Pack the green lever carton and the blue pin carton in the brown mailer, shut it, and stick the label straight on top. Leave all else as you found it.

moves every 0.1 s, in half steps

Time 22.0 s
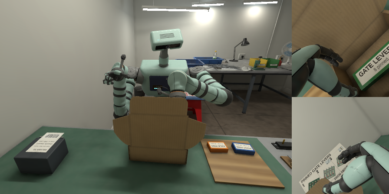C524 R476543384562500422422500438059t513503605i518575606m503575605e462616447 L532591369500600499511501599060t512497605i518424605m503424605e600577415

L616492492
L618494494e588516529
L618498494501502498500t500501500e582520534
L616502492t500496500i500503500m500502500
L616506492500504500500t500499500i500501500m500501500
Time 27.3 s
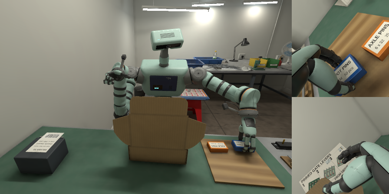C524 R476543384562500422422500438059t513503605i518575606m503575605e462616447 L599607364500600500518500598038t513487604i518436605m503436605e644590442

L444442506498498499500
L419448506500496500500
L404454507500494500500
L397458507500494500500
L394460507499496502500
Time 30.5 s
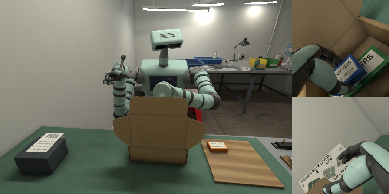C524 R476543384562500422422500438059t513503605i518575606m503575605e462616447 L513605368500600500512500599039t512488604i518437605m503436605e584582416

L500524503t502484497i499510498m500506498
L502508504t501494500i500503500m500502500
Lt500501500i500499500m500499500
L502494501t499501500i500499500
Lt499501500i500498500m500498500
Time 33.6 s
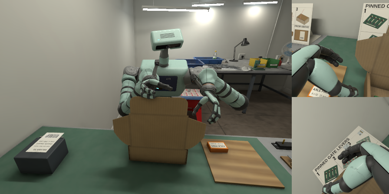C524 R514545355562500422422500438059t513503605i518575606m504575605e472602437 L556578370441570460447504585059t513497605i518425605m503424605e628590428

R502512531 L494496498489488512500
R501512533 L492496497489488512500
R499514532e496522512 L492498497489488512500
R501518533e497524515 L492498497491486513500
R502524536m496500500e500530520 L491498496491486513500
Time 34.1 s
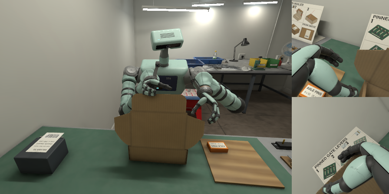C524 R515548364562500422422498438059t513503605i518575606m508575605e472608440 L554577369439558447437505577059t513497605i518425605m503424605e625595429

R502534536e501536526 L492498494489488512500
R501546530m493500500e499542529 L492498494489488512500e479532502
R500556520505498496500e493542530 L493500493489488512500e468544504
R498556513507496497500m493500500e487536528 L491498491489488512500e461548506
R495548506515490506500 L492494497488486513500e459544510
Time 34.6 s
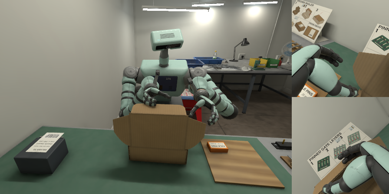C524 R515561371563504423423499437059t513503605i518575606m502575605e470618447 L553577366439545435428504570059t513497605i518425605m503424605e618604430

R495542497524484517500 L493494503488486513500e459542512
R493536485527480524500 L492496501489488512500e459540512
R493530475527480524500 L492498497489488512500e459536512
R492520477522486518500m499501500 L492500494489486512500e461534514
R490510490512494511500m499502500 L494498495489486512500e463528513
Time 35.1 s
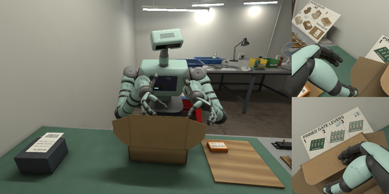C524 R514570367570531436433500426059t513503605i518575606m502574605e464614445 L551577365443532425421502561060t513497605i518425605m503424605e607615433

R473506513506506505500m499503500 L494496491490490510500e471518509
R451504531502518501500m500504500 L493498485495494506500e479508502
R429508538498528499500 L492498480498496503500e482502497
R412510533497532498500 L492498477e484498496
R403514519494536495500m501500500 L493500475500498500500e486496495
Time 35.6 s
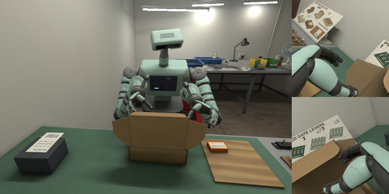C524 R496573373556532423419500441060t513503605i518575606m502577605e461619450 L549577359446526420417500556059t513497605i518425605m503424605e600617434

R402516506492536494500m502499500 L493500475e485496494
R409514494492534494500 L493498475500498500500e485496494
R422512481494532495500m501499500 L493498475e485494494
R453510456496522499500 L493500475498498499500e485494494
R483506434497512500500 L494500478e486494495
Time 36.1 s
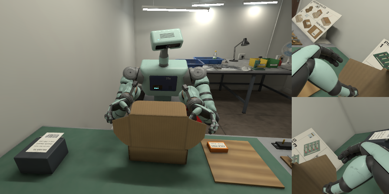C524 R476577366535526410407500464060t513503605i518575606m504576605e454622455 L547578352447526419416500555059t513497605i518425605m503424605e596616433

R498502437498508499500 L496498482500498500500
R503500455 L498498489
R502498480 L498498496
hold
L500496503
hold
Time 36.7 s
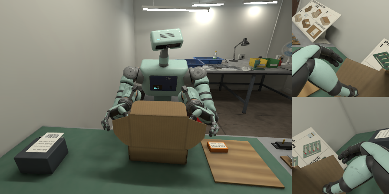C524 R476578357533526409406500466060t513503605i518575606m504576605e455618451 L547578349448526419416500554059t513497605i518425605m503424605e594615432

R502496501
hold
hold
L499498502
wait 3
R506496502 L495496504
R514496500 L487496505
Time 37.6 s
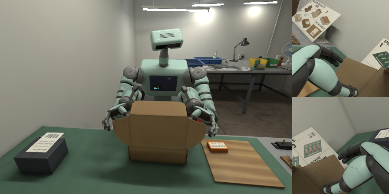C524 R477578357533526409406500466060t513503605i518575606m504576605e455618450 L546578349448526419416500554059t513497605i518425605m503424605e593615432

R519496504 L483496510
R523498509 L483496517e477510505
R520498520 L485496524e471518513
R516496526 L490496527
R516496529e505508506 L491496533
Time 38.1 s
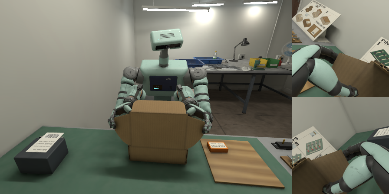C524 R482578361533526409406500466062t513503605i518578605m504577605e459620451 L542578354448526419416500554062t513497605i518422605m503423606e588618434

R521496530500498500500 L487498535
R524496532503492502500i500495500m500498500 L483496537501508498500m500502500
R527496534505484503500 L480494538504518498500i500506501
R531494532508472506500i501492500m500498500 L478494538507530493500i500507501
R532494528513462507500e476494503 L476494534511540488500i500507501m501502500e522496496
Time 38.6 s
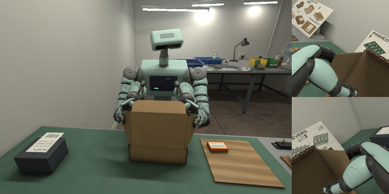C524 R489578369545531416412500452060t513503605i518575605m503577605e460622453 L537578364437532429426501567061t513497605i517424605m503423605e586622437

R530496519517456510500i500496501e467484494 L474496526515546486500m501503499e527486487
R531494512518452513500m500497501e468476487 L473494517514548483500e525478479
R530492502517450517500i500495501e468468479 L473494507514548481500i501505500e523470472
R522492494516452519500i500496500m500497500e465460477 L480492498512548479500t500498500i501502500m500503500e528462468
R488488499516452519500t500506499i500499500m500495499 L515488496511548478500t500496500i501500500m499505501e548460471
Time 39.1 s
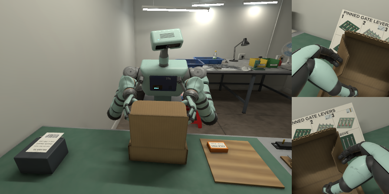C524 R496578371568549445437499422059t513503605i518575605m504574606e452615449 L531578367422549462457501590058t513497605i518425605m504426605e593615431

R451482509513452519500t500508500i500502500m500495500 L554482500508546479500i500498500
R429478513506454519500t500503500m500495500 L576476498500546480500t500496500m500505500
R421476510497454518500i500499500m500499500 L579476490492548484500t500496500
R431478497488452513500t500510499i500491500m500497499 L566478481485548490500t500496500
R445480480481452509500t501526495i500481499m500493498e493480493 L547480469482548494500t500501500i500501500e513480492
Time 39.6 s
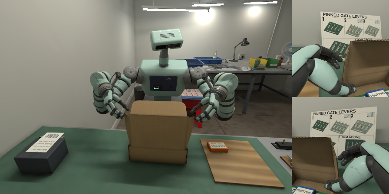C524 R478573373575563480482491402042t513514604i517571605m504567605e435605451 L549573365422563498505510599050t513490605i518423605m504433605e610606428

R468484462478452506500t499500500i500499500m500499500e520478472 L521484456478548499500t500496500i500505501m500502500
R490488449478452504500t500493501i501500500e535468458 L498486447476546503500t500499500i500502500m500500501
R504488444479458502500i500503500e542456452 L484488447479542502500t500498500i500504500
R513488448482464502500t500495500i500499500 L475488453483536503500m500499500
R532490459492476501500 L460490466492522501500i500504500
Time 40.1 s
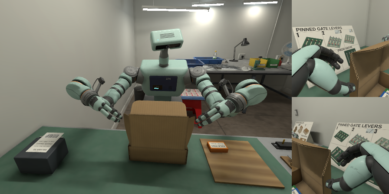C524 R477570359578562501522474406042t513512605i518567605m504567605e442595440 L546570351424562518542526587046t513489605i518428606m504433606e602596421

R545490471499490502500 L450492481501508498500i500504500
R550494485 L448494497501502498500i500504500
R550498499 L453498511t500495500i500502500m500502500
R539504511494502501500 L465504522493498500500t501487498i500506499m500504499
R525508520492500501500 L481508526490498500500t501500500i500501500m500499500
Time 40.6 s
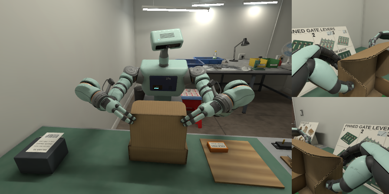C524 R489571357577563501524472407043t512511604i518567605m504567605e449592437 L535570352425563518544528585036t513483604i518434605m504435605e595593419

R514510525490500500500 L491512526489500502500t500504500m500498500
R509512526490500500500t501501500 L499514526489500502500t500507500
R505516528487500501500 L502516528487500501500t500504500
R503516530484500501500 L503516530486500502500t501503500
R503518534482500502500 L506518533483500503500t501501500
